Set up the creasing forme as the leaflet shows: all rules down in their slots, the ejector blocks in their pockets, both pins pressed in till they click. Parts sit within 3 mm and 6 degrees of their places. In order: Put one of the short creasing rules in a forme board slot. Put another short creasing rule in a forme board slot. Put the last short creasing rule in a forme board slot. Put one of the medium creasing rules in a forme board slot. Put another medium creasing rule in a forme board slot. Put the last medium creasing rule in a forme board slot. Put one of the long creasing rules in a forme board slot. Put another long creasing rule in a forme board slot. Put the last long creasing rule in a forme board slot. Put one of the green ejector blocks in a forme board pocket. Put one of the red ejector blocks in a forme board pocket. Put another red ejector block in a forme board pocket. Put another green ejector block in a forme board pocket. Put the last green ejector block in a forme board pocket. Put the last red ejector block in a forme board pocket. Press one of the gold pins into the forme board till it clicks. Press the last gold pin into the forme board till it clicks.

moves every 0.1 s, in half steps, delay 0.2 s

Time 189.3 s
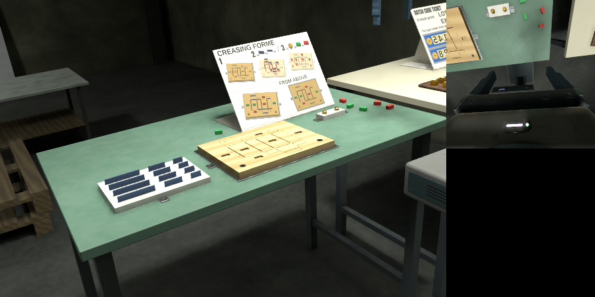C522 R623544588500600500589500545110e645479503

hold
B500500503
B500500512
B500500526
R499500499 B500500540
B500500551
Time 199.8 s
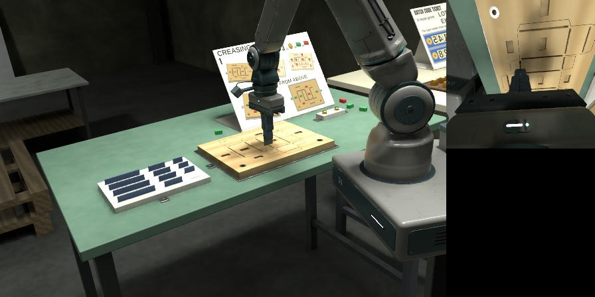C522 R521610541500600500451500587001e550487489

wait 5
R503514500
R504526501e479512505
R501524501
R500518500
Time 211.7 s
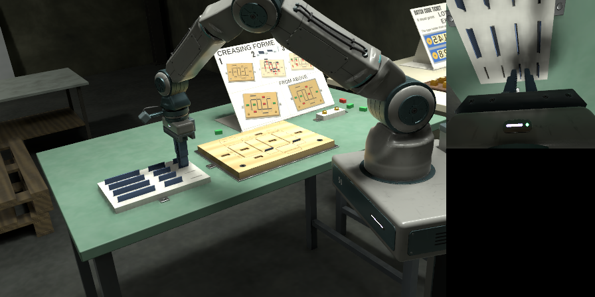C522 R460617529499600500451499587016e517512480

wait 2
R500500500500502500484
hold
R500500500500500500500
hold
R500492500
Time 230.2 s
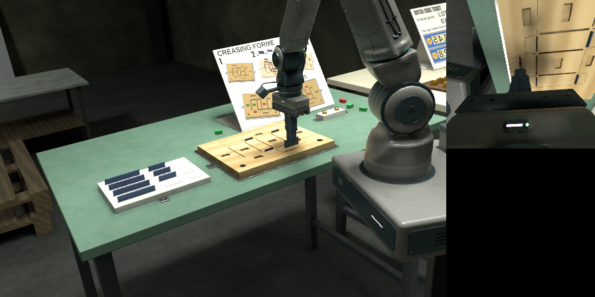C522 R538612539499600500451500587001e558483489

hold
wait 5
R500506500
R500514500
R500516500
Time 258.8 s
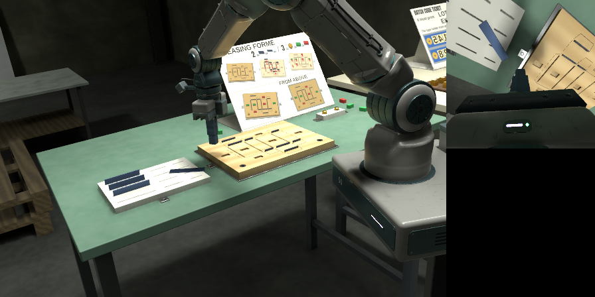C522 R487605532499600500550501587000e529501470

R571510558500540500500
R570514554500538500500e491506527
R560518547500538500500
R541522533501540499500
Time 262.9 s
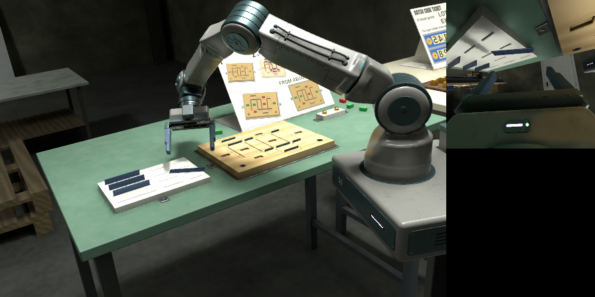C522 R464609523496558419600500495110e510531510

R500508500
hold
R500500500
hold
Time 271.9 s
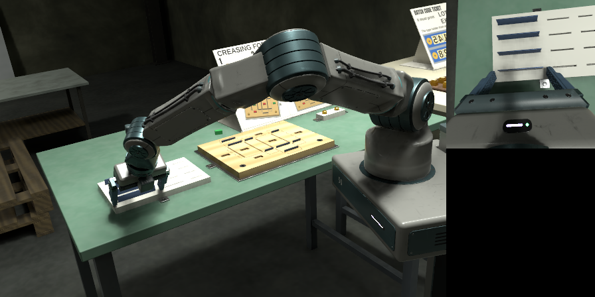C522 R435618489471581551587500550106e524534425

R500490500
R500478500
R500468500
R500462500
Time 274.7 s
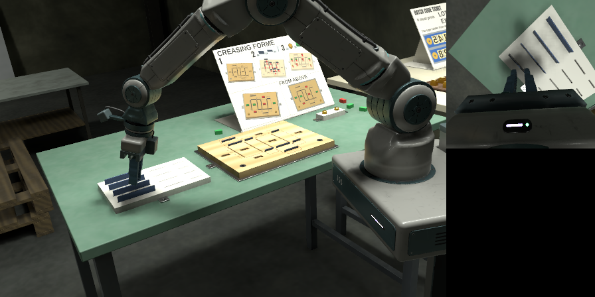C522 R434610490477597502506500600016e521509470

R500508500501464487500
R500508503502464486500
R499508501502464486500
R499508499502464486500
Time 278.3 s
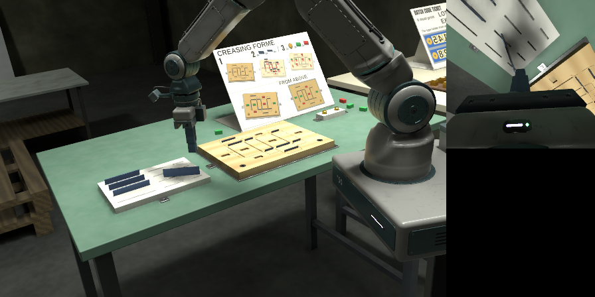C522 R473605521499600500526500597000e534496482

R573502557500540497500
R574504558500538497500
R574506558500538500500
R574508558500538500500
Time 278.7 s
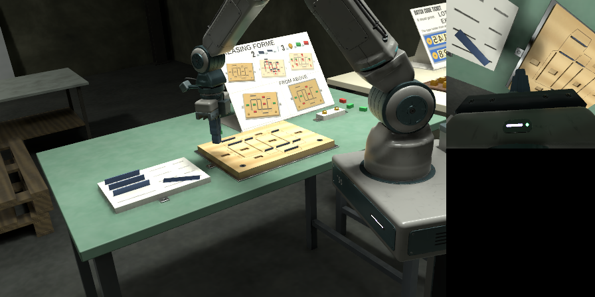C522 R489605534499600500553500585000e539492486

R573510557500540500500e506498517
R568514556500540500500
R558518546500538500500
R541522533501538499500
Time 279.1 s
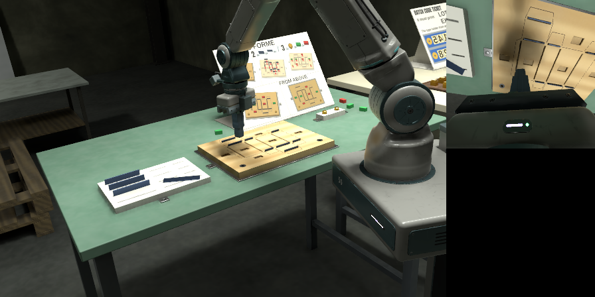C522 R505608545499600500575501566000e542491490

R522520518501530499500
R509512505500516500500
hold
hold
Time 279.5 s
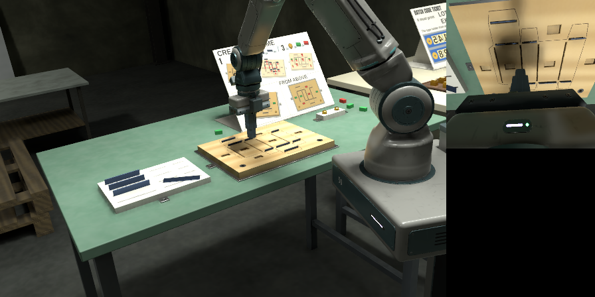C522 R511611550499600500587501549000e540493493

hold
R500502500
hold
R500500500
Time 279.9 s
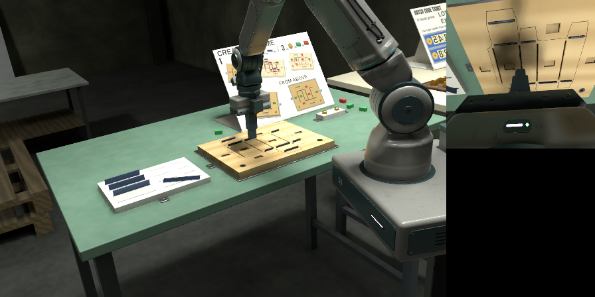C522 R511612550499600500587501549000e540493493

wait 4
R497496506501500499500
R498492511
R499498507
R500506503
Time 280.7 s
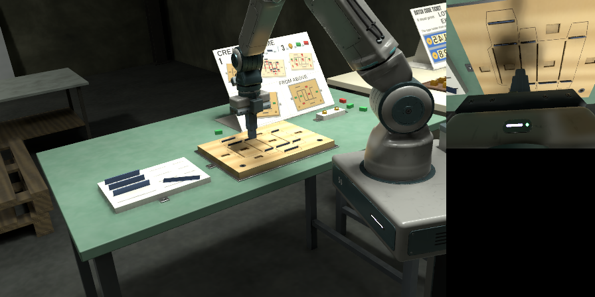C522 R510611551499600501587500549000e540493493

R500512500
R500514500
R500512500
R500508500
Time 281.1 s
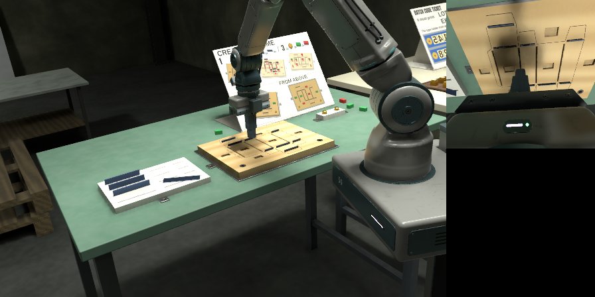C522 R510612552499600501587500549000e538494494

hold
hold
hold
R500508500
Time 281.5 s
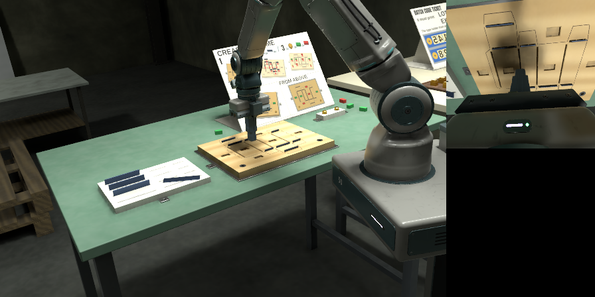C522 R510614552499600501587500549000e538494494

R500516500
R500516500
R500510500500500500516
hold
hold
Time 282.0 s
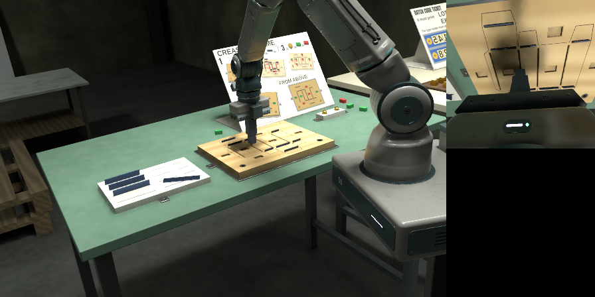C522 R510617552499600501587500549000e536495495

hold
hold
hold
hold
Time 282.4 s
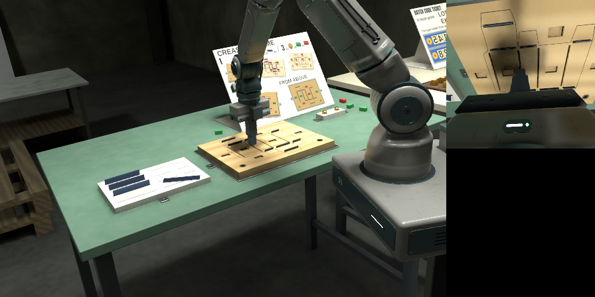C522 R510617552499600501587500549016e536495495

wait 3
R500496500
R500490500
R500482500
R498476496499500499540
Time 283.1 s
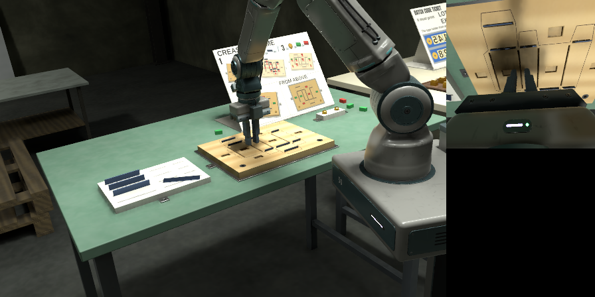C522 R510616552499600501587500549016e537495495

R487462479488506495540
R475452460478512488540
R467456450473516485540
R461468445470518485540
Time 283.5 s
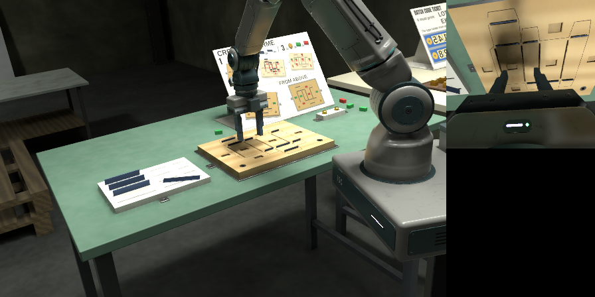C522 R508608547503600493589500545067e538494492

R457476443468516487514
R453480442467516488500
R449486444467518488500
R444492445466518490500
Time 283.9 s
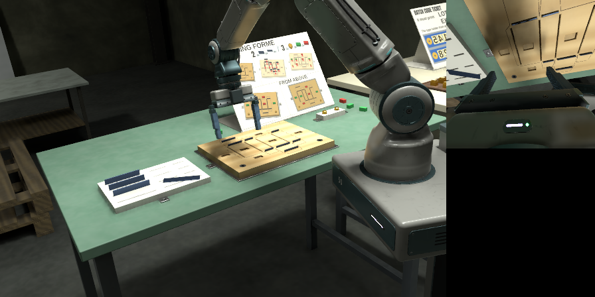C522 R499602535510595470594500533110e533497493

R439496446466518493500
R436500446466516493500
R433504449467516494500
R428510452466518496500e457552523
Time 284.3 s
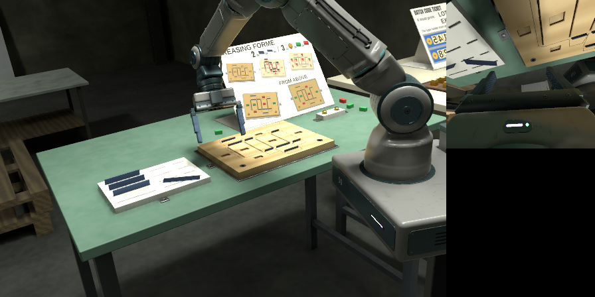C522 R486601524511584447598500521110e525505497

R423514456466518496500
R422522457467518497500
R424532464469516498500
R430538470470516500500
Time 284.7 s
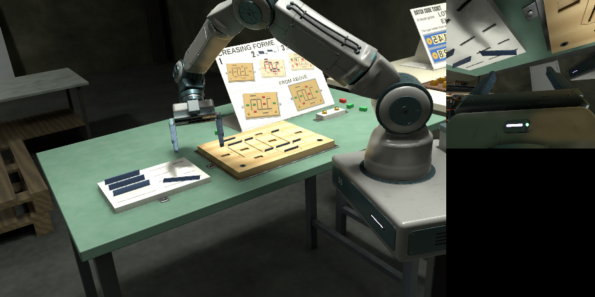C522 R470604514506568427600500509110e516517502

R456536483
R484528493
R499516499499502501500
hold
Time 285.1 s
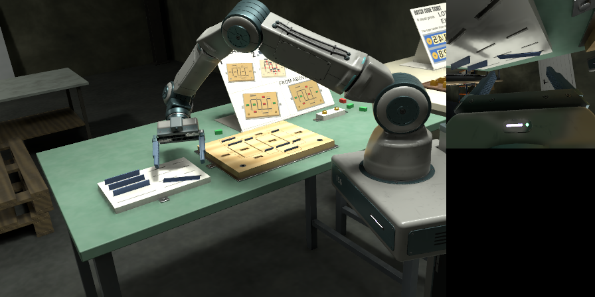C522 R460611510502558418600500502110e511527507

R500504503
hold
hold
hold
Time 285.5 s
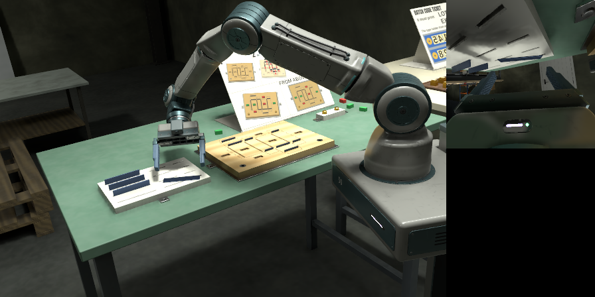C522 R460612510501557418600500501110e510528508

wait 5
R500512500501500501500
R501522499503500500500
R501524499
R500518500
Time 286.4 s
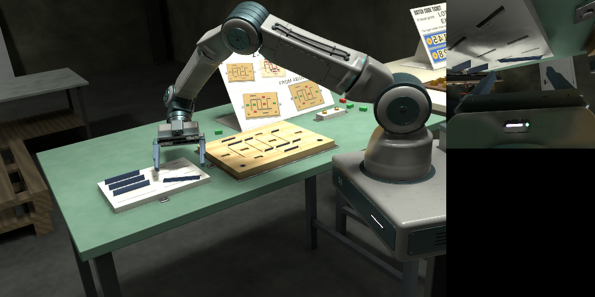C522 R460614510501558418600501501110e510529508

R499514501
R500510500
R500508500
R500506500
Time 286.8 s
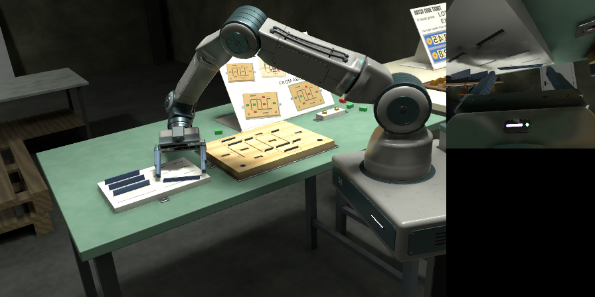C522 R460617510501558419600500501110e509531508

R500504500
hold
hold
hold
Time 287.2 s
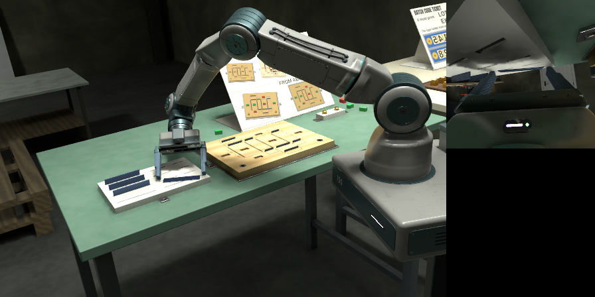C522 R460618510501558419600501502110e509531508

R500502500500500500460
R500500500500500500460
R500500500500500500460
R500502500500500500490
R500500500500500500490
R500500500500500500490
hold
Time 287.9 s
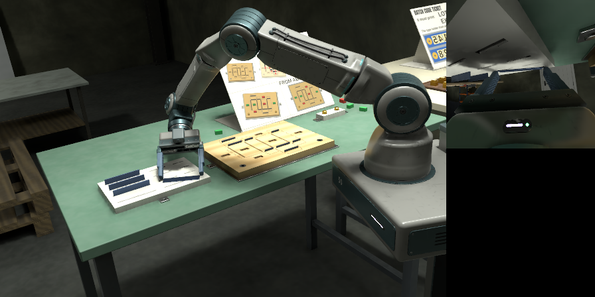C522 R460618510501558418600501502097e509532509

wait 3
R500492500
R500482500
R500466500
R503456497503500500500e509472481
R504454487516496501500
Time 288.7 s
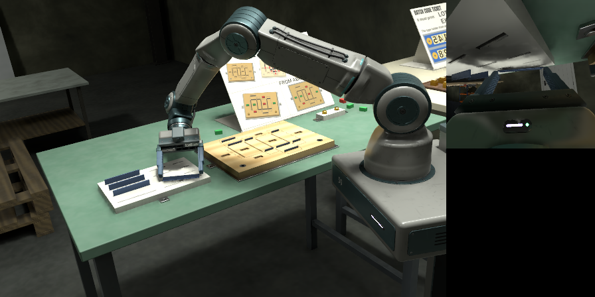C522 R460616510501558419600501502096e510529508

R506456473528492502500
R506464470534488502500
R506472476535488503500
R502480480535488503500
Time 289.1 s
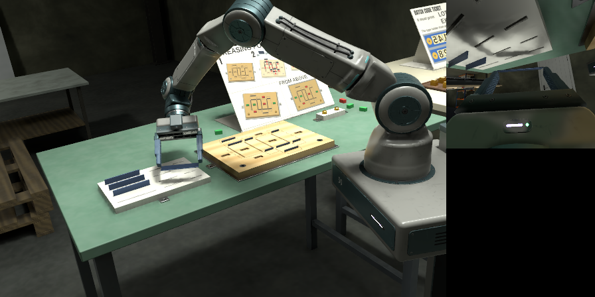C522 R461606507503569427600501505097e514518497

R499482480535490503500
R497486483536490506500
R495488485536488506500
R492490488536488506500
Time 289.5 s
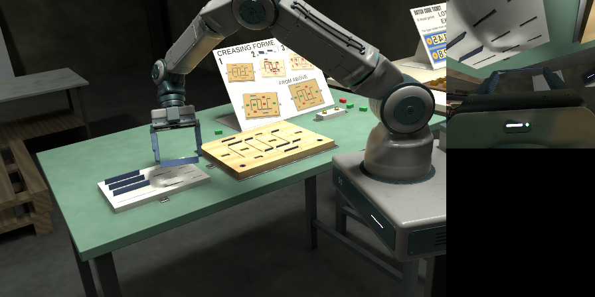C522 R461602502506585448599501514097e519509484

R488492489534488507500
R485496489534490507500
R483496492534490507500
R480498489534488510500
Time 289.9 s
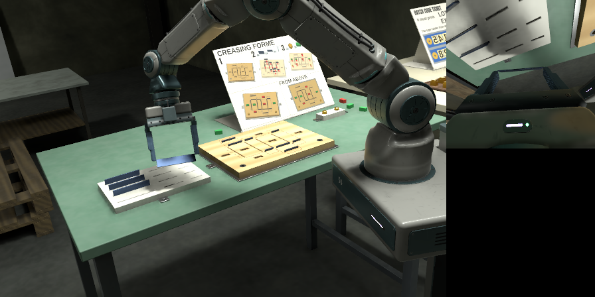C522 R459600500505596472597501522097e524505473

R476500491534488510500
R474502492534490510500
R471504490533490512500
R470506488534488513500
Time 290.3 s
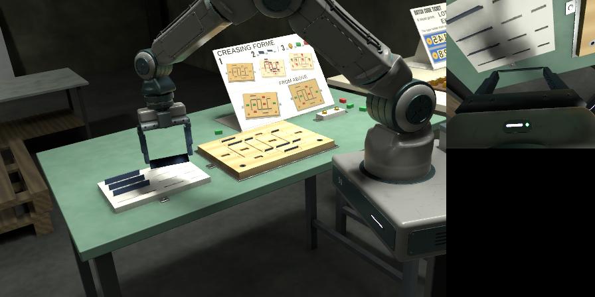C522 R455600498500600497595501530097e526505462

R467508488534488513500e503522435
R464512486533490514500
R463514484533490514500
R460516482533488514500
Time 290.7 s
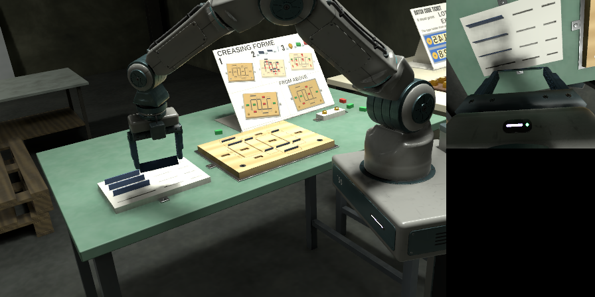C522 R448601495490597521592501538097e527509449

R457518479532488516500
R457528476532490516500
R461536474529490516500
R475542482517492511500
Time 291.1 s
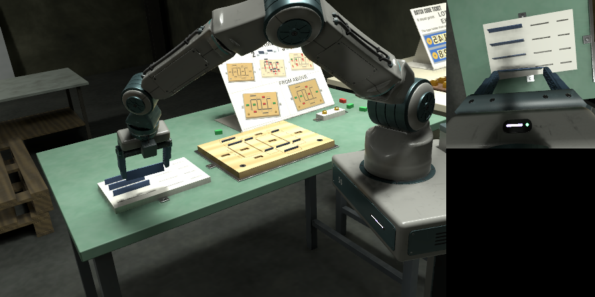C522 R439605491478588542589501546097e526519435

R491538495
R500526503
R500512500500500500500
hold
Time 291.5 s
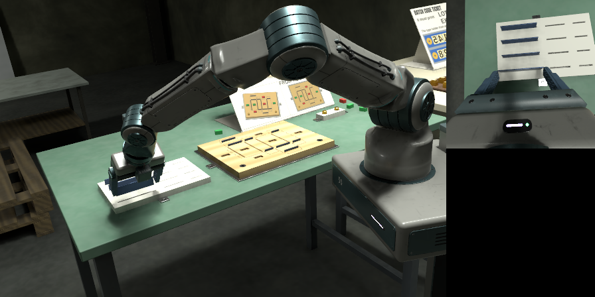C522 R434613488471582550587501550096e525527430

hold
hold
R501500501
hold
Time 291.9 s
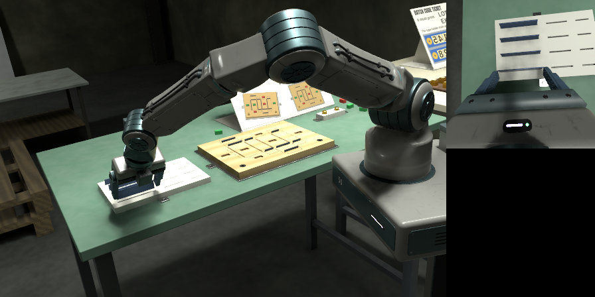C522 R435614488471582550587501550096e525527429

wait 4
R500502503504500501500
R500504503507500501500
R501506501506500503500
R500508500
R501510501
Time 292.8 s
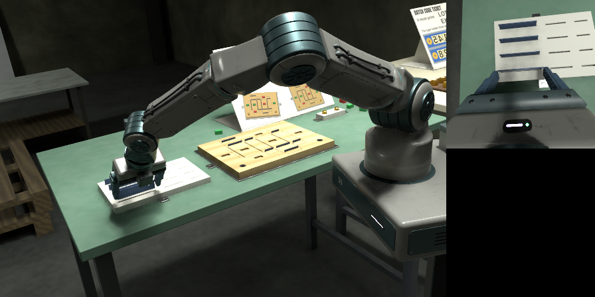C522 R435615489470580552587500550096e525529427

R500512500
R500512500
R500510500
hold
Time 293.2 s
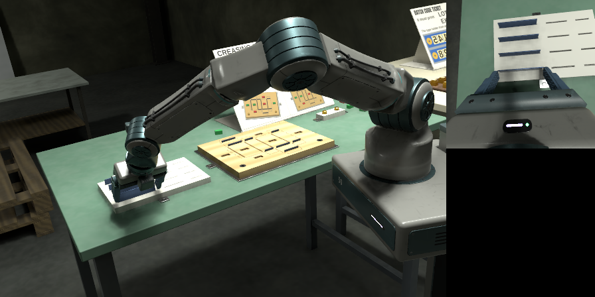C522 R435617489469579553587500549097e525531427

hold
R501500499
hold
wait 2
R501500499499500499514
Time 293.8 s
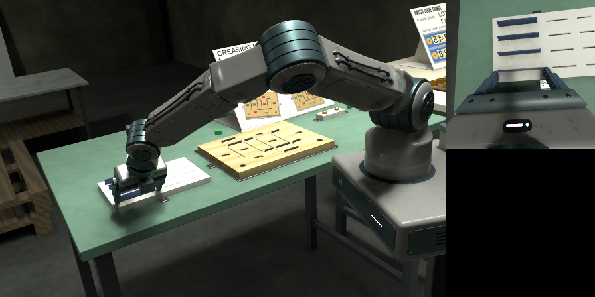C522 R435618489469579553587501549096e524531427

R501500499499500499509
hold
hold
R499496501
R499490501
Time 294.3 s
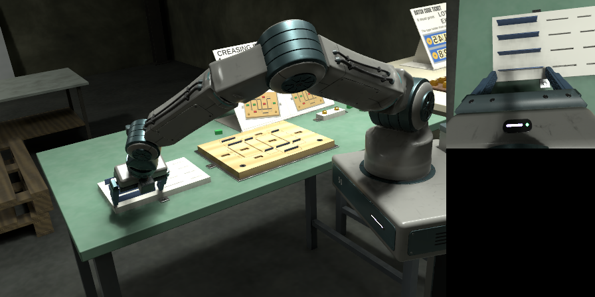C522 R435618489470580553587500549105e524531427

R500480500
R500468500
R500462500
R499462501
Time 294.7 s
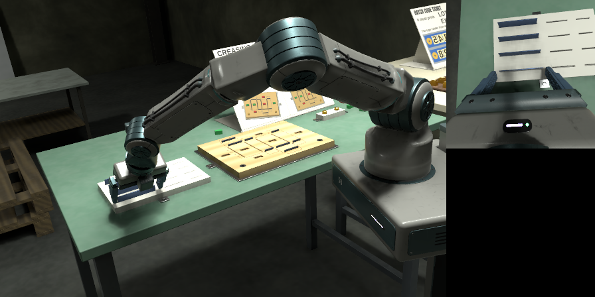C522 R435615489470580552587500549105e525529427

R501472501
hold
R500496500
hold
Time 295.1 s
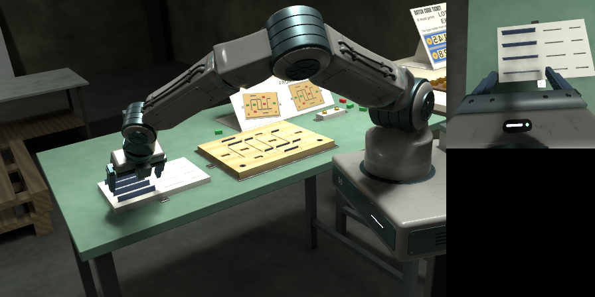C522 R435608489470580552587500549105e527526428

hold
R500498500496486496460
R499494501493472493460
R500490506488466492460
